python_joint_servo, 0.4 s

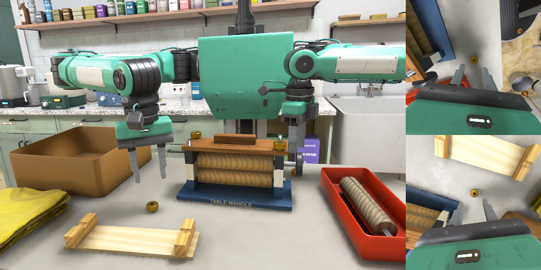R joints 94 39 -93 95 -87 89 -149, 618 -189 86, -2 1 -100, 42 -91 -1, 44. L joints 89 43 -86 130 -89 93 149, 422 143 89, 0 0 -100, -89 46 0, 42. Torso joints 606. Base. Camera 1138 32 334, -94 -18 -29, -17 98 -5
right.servo_j([1.632, 0.680, -1.629, 1.658, -1.512, 1.549, -2.604])
right.gripper.move(0.044)
left.servo_j([1.545, 0.756, -1.503, 2.263, -1.555, 1.622, 2.600])
left.gripper.move(0.042)
torso.move(0.606)
base.move(0.000, 0.000, 0.000)

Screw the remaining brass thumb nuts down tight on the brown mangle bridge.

right.servo_j([1.578, 0.677, -1.649, 1.648, -1.562, 1.494, -2.605])
left.servo_j([1.477, 0.764, -1.547, 2.271, -1.643, 1.585, 2.604])
